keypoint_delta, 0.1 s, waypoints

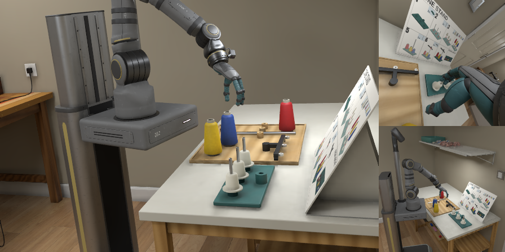R 107 298 1349, 0 100 -1, 44 -1 -90, 62, tips 12 2 104, 17 76 106, 4 77 106. Base. Camera 1246, -2 26 96, 100 9 0

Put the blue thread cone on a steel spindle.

R493507564511499511487501492t500499500i500500500m499500500 B500500500
